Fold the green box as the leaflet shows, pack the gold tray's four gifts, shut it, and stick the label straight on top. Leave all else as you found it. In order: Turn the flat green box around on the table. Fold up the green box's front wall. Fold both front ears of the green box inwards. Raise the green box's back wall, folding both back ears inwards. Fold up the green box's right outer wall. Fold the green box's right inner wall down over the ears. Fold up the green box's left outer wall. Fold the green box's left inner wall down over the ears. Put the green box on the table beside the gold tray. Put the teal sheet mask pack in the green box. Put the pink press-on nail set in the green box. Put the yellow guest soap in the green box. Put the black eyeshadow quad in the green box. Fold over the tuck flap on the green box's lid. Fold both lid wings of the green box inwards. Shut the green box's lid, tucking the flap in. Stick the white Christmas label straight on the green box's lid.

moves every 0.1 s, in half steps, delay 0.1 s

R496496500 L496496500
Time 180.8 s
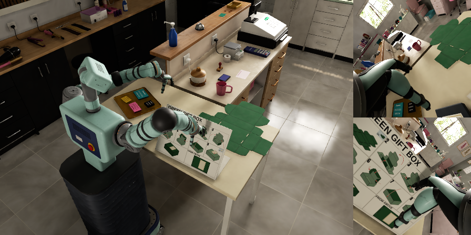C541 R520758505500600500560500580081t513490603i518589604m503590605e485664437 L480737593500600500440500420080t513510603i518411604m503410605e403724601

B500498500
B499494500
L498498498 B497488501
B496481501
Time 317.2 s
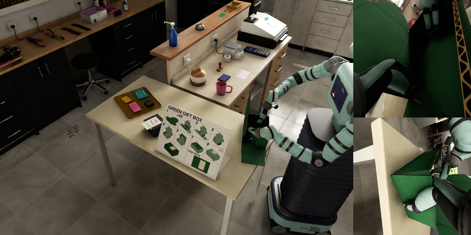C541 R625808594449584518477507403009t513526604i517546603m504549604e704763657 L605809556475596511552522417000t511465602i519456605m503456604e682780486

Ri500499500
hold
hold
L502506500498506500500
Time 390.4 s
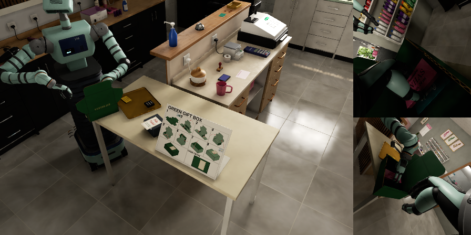C541 R309770617517598491598483498026t513520605i518559605m503558605e207732629 L354804632513597480583500556051t513494605i518430606m504429605e390766721

hold
hold
hold
L502498502
hold
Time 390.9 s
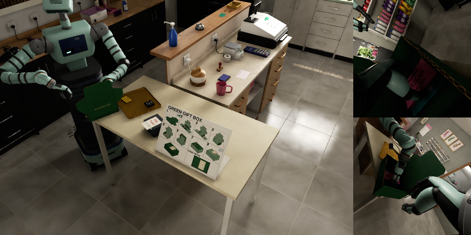C541 R309770617517598491598483498026t513520605i518559605m503558605e207732629 L354806632513597480583500556051t513494605i518430606m504429605e389767721

L504500502
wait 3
Lt500494500i500504500m500502500
L502498502t499500500i500501500m500501500
Lt500501500i500499500m500499500
Lt500501500i500498500m500498500
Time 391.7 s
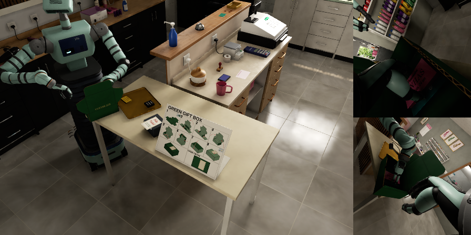C541 R309770617517598491598483498026t513520605i518559605m503558605e207732629 L355806632513597480583500556053t513495605i518429606m504429605e389767721

Lt500502500i500497500m500497500
Lt500503500i500497500m500497500
Lt500504500i500495500m500496500
Lt500502500i500495500
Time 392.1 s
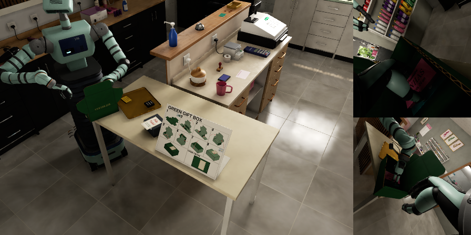C541 R309770617517598491598483498026t513520605i518559605m503558605e207732629 L355806632513597480583500556058t513497605i517427606m504426605e389767721

Li500496500
Li500497500
hold
L500496504
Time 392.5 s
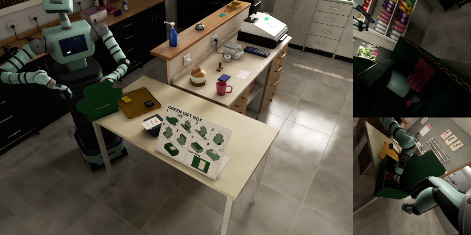C541 R309770617517598491598483498026t513520605i518559605m503558605e207732629 L355806632513597480583500556063t513499605i517422606m504423605e389767721

L500486504i501500500
L500466504i500501500m500499500
L499444506
L499428508
